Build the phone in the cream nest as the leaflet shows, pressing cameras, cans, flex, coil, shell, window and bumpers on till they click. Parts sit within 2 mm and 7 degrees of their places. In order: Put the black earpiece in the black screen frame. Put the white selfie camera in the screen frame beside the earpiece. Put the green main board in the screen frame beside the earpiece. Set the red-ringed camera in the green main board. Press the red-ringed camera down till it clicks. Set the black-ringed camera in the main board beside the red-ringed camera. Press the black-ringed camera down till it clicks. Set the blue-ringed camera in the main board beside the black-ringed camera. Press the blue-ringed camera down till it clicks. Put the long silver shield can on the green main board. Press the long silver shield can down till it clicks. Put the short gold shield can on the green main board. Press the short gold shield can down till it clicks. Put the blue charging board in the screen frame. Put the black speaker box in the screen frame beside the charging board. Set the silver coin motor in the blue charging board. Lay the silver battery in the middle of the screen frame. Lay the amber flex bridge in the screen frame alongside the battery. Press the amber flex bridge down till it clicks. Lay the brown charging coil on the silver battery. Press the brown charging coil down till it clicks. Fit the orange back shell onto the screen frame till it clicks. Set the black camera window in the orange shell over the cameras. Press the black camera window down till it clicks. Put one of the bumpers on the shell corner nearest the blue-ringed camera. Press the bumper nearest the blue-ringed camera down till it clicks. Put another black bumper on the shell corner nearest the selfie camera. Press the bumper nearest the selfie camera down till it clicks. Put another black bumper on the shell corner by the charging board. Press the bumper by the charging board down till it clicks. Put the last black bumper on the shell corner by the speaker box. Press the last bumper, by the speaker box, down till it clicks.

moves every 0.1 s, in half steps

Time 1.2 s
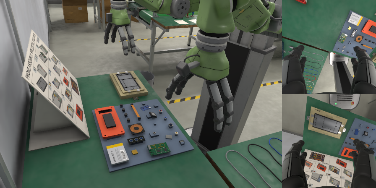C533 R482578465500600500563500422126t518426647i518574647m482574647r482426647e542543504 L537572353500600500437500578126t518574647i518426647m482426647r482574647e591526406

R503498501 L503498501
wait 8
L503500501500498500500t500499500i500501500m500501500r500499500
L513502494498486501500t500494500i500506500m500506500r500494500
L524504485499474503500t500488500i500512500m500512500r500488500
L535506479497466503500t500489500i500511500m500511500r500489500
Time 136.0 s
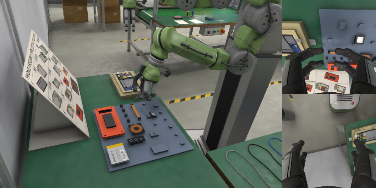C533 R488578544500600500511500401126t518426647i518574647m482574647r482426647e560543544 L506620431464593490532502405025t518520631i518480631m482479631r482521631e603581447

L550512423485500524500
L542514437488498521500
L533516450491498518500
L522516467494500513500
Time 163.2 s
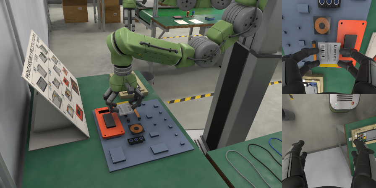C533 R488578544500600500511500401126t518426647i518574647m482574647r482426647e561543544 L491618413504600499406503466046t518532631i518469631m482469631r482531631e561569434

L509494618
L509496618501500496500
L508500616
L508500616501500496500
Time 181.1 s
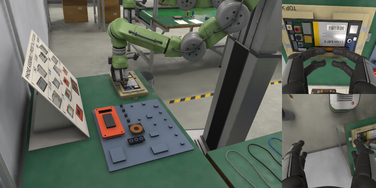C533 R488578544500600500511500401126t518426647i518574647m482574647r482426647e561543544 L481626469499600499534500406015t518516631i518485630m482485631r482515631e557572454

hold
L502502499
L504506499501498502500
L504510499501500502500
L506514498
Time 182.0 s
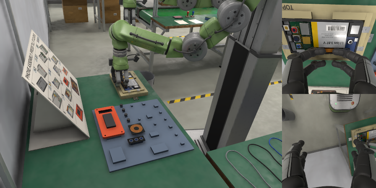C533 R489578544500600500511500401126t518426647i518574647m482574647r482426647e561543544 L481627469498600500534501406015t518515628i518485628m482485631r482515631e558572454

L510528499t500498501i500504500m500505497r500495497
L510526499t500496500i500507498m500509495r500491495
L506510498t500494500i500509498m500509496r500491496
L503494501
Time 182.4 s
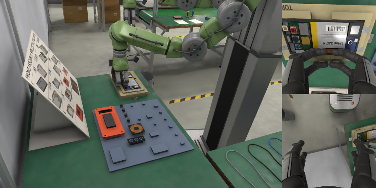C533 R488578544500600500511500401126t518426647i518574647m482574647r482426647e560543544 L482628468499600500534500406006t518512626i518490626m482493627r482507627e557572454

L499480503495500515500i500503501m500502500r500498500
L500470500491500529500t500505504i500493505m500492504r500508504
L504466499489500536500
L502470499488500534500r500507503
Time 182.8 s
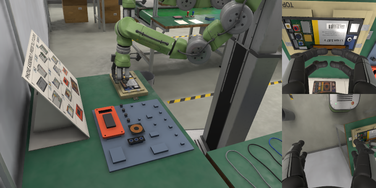C533 R488578544500600500511500401126t518426647i518574647m482574647r482426647e561543544 L481623469484599495534500406010t518514630i518488630m482488630r482512629e565575454

L499482498493500522500i500497501m500497501
hold
hold
L500500500
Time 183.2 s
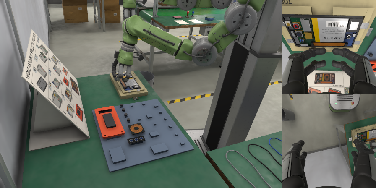C533 R488578544500600500511500401126t518426647i518574647m482574647r482426647e561543544 L480621468475596491534500406014t518515631i518485631m482486630r482515631e569577454

L502498499500502500500t500499500
L506494498500514500500t500496498i500504498m500503498r500496498
L509492497501526497500t500498500i500502500m500501500r500498500
L509492495501534496500t500498499i500503499m500503499r500497499
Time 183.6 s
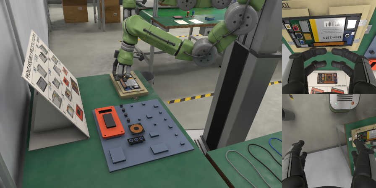C533 R488578544500600500511500401126t518426647i518574647m482574647r482426647e561543544 L481620468475597494525501403009t518512630i518487630m482487630r482513630e569577453

L506496494501536496500t500501501i500500501m500500501r500501501
L506498494501536496500r500501501
L507500495501536496500
L509500495501536496500
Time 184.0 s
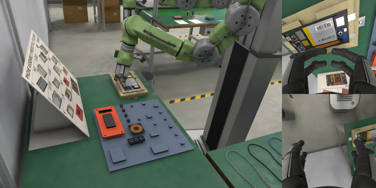C533 R488578544500600500511500401126t518426647i518574647m482574647r482426647e561543544 L482620467477597500502500400010t518513630i518487631m482487630r482513631e570577452

L509500495499538496500
L509498495498538494500
L506500494498536494500
L506500494499536496500
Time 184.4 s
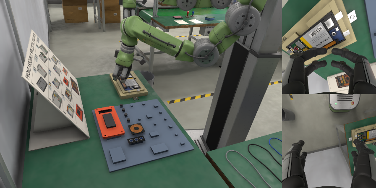C533 R488578544500600500511500401126t518426647i518574647m482574647r482426647e561543544 L483620467481598505475500403010t518513631i518487631m482487630r482513631e569576451

L507500495499536496500
L509500497498536494500
L507500495499536496500
L507502495497538497500
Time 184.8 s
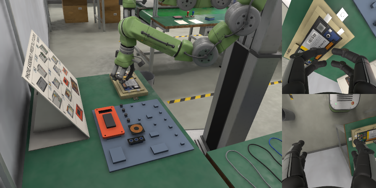C533 R488578544500600500511500401126t518426647i518574647m482574647r482426647e561543544 L484620466486599508448500415010t518513631i518487631m482487630r482513631e568575450

L507502495497538497500
L507502495497536497500
L507502495497536497500
L507502495497536497500
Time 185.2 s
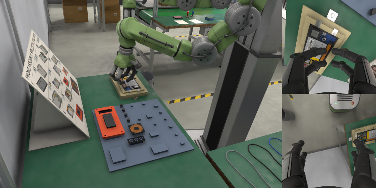C533 R488578544500600500511500401126t518426647i518574647m482574647r482426647e561543544 L486621465491599509430500429010t518513631i518487631m482487630r482513631e566575450

L507502495497536497500
L509504495495536498500
L507504495495536498500
L508506497495534498500
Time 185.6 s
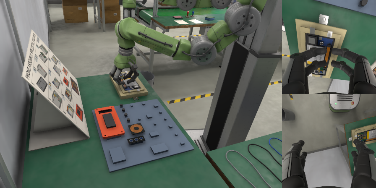C533 R488578544500600500511500401126t518426647i518574647m482574647r482426647e561543544 L487622464496600508412500453010t518513631i518487631m482487630r482513631e565574450

L508508497496530499500
L506506498498518501500
L502502499500506500500
hold
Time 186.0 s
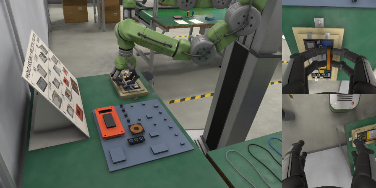C533 R488578544500600500511500401126t518426647i518574647m482574647r482426647e561543544 L488623464497600507406500466010t518513631i518487631m482487630r482513631e565573450

L502498499
hold
L502504499
L502510499
L502512499
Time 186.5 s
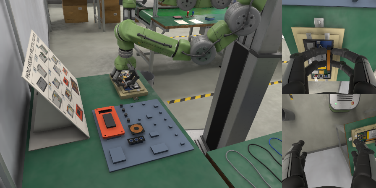C533 R488578544500600500511500401126t518426647i518574647m482574647r482426647e561543544 L488624464497600507406500466010t518513631i518487631m482487630r482513631e565574450

L502508499
L502504499
L502502499
hold
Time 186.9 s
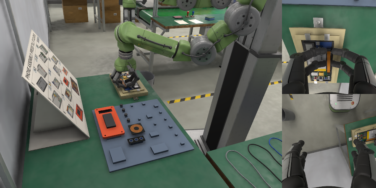C533 R488578544500600500511500401126t518426647i518574647m482574647r482426647e561543544 L488626464497600507406500466010t518513631i518487631m482487630r482513631e565574450

hold
hold
Lt500495500i500505500m500505500r500495500
hold
Lt500495500i500505500m500505500r500495500
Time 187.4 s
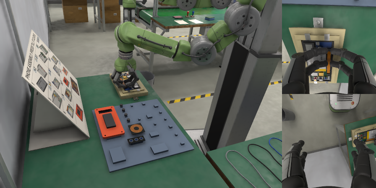C533 R488578544500600500511500401126t518426647i518574647m482574647r482426647e561543544 L488626464497600507406500466004t518510631i518490631m482491631r482509631e565574450

Lt500501500i500501500m500505500r500495500
Lt500500499i500503498m500501499r500499499
Lt500498498i500505497m500502498r500498498
hold
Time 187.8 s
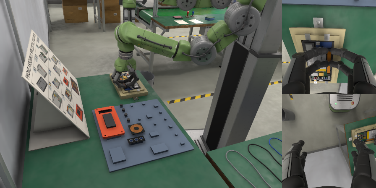C533 R488578544500600500511500401126t518426647i518574647m482574647r482426647e561543544 L488626464497600507406500466004t518511631i518490631m482493630r482507630e565574450

Lm500502499r500497499
Lr500498499
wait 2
L502498499497500499500
L503496501
L503498501497498499500
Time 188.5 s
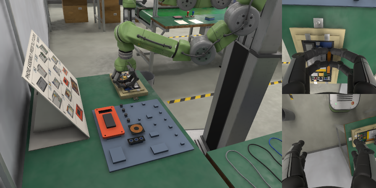C533 R488578544500600500511500401126t518426647i518574647m482574647r482426647e561543544 L488626464498600506406500466004t518511631i518490631m482493630r482507630e565574450

L504500501497498499500
hold
L502498499
hold
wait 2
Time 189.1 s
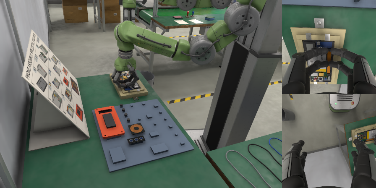C533 R488578544500600500511500401126t518426647i518574647m482574647r482426647e561543544 L488626464498600504406500465004t518511631i518490631m482493630r482507630e565574451

L502500499500502500500
hold
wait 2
Lt500498499i500502499m500501500
Lt500499500i500501500m500501500r500499500
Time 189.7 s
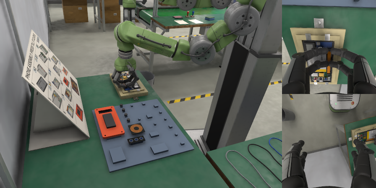C533 R488578544500600500511500401126t518426647i518574647m482574647r482426647e561543544 L488626464499600504406500466004t518511631i518490631m482493630r482507630e565574451

Lt500501500i500499500m500499500r500501500
Lt500502500i500498500m500498500r500502500
Lt500503500i500497500m500497500r500503500
Lt500504500i500495500m500493500r500507500
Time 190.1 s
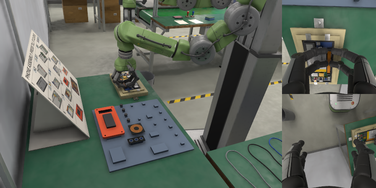C533 R488578544500600500511500401126t518426647i518574647m482574647r482426647e561543544 L488626464499600504406500466007t518512631i518489631m482492630r482508630e565574451

Li500496499
hold
hold
hold
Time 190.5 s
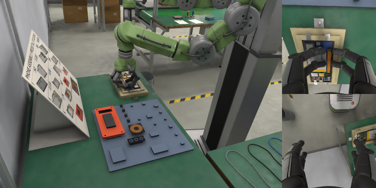C533 R488578544500600500511500401126t518426647i518574647m482574647r482426647e561543544 L488626464499600504406500466014t518515631i518485630m482485630r482514630e565574451

L502494499500498500500
L500486500500492500500
L498482501498482501500
L497484503498470501500
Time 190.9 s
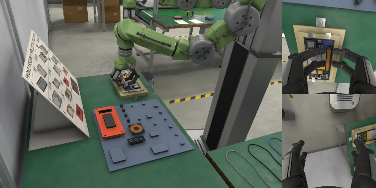C533 R488578544500600500511500401126t518426647i518574647m482574647r482426647e561543544 L488623464498600503410500457015t518515631i518485630m482485630r482515630e564573451

L498488505500462500500
L498492505500460500500
L497494503499460498500
L495494504499460498500
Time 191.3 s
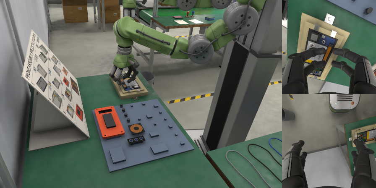C533 R488578544500600500511500401126t518426647i518574647m482574647r482426647e561543544 L486622465498600503425500433015t518515631i518485630m482485630r482515630e563573452

L495496504500462500500
L495496504500462500500
L497498503500460500500
L498498505500460500500
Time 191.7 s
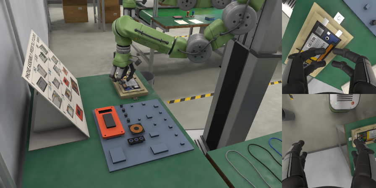C533 R488578544500600500511500401126t518426647i518574647m482574647r482426647e561543544 L485622466497600502447500415015t518515631i518485630m482485630r482515630e562573452

L496498506500462500500
L495500504499462498500
L497500503499460498500
L497500503500460500500
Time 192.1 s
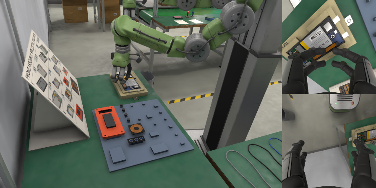C533 R488578544500600500511500401126t518426647i518574647m482574647r482426647e561543544 L484622467498600501473500404015t518515631i518485630m482485630r482515630e560572453

L495500504500460500500
L497502503500462500500
L495502504500462500500
L497502503500462500500
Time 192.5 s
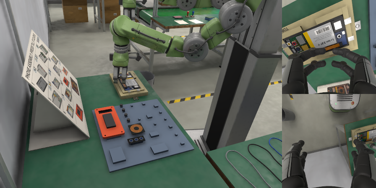C533 R488578544500600500511500401126t518426647i518574647m482574647r482426647e561543544 L483622468498600500498500400015t518515631i518485630m482485630r482515630e559572453

L497504503499460498500
L495506504500460500500
L495510504500464500500
L499514503500470500500
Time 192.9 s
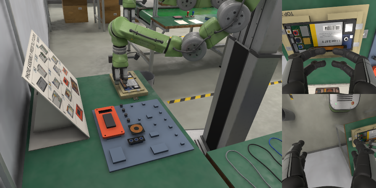C533 R488578544500600500511500401126t518426647i518574647m482574647r482426647e561543544 L481625468499600499528500404015t518515631i518485630m482485630r482515630e557572454

L499510503502480499500
hold
hold
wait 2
L504502499
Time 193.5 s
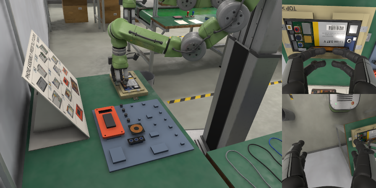C533 R488578544500600500511500401126t518426647i518574647m482574647r482426647e561543544 L481626469499600500534500406015t518515631i518485630m482485630r482515630e557572454

L504506501
L504512499
L504514499
L508520497
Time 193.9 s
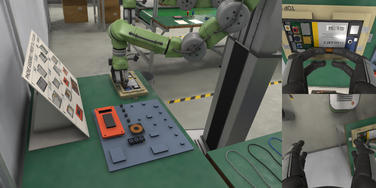C533 R488578544500600500511500401126t518426647i518574647m482574647r482426647e561543544 L481627469499600500534500406014t518515630i518485630m482485630r482515630e557572454

L509528497498498501500
L511530496i500501502
L512530498
Li500499503m500501500r500499500
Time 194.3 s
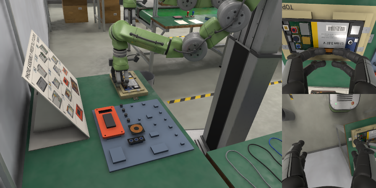C533 R489578544500600500511500401126t518426647i518574647m482574647r482426647e560543544 L481628469498600500535501406015t518515628i518484628m482485630r482515630e558572454

L512530498499500498500t500498501i500503500m500505498r500495498
Lt500495500i500506499m500508496r500492496
L510526499t500494499i500508498m500509495r500491495
L506508498t500496501m500506497r500494497
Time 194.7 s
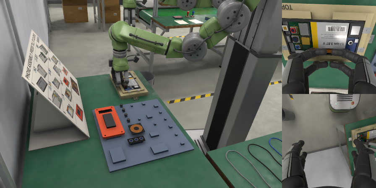C533 R489578544500600500511500401126t518426647i518574647m482574647r482426647e560543544 L482628469499600500535501406007t518511625i518488625m482492627r482508627e557572454

L500488500499500503500i500504501m500502499r500498499
L498476501495500515500t500501503i500500502m500499501r500501501
L500468500489500529500t500506504i500493505m500492504r500508504
L504468499487500534500m500492504r500508504
